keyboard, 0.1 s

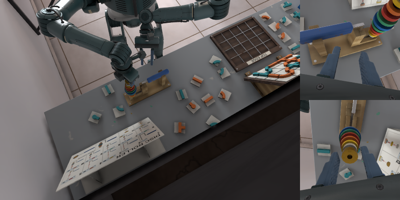R -116 770 369, -1 100 0, 74 1 -67, 40. L -35 829 494, -2 71 -70, -100 -1 2, 36. Base. Camera 981, -2 94 34, 100 2 0

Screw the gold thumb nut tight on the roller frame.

R> x25
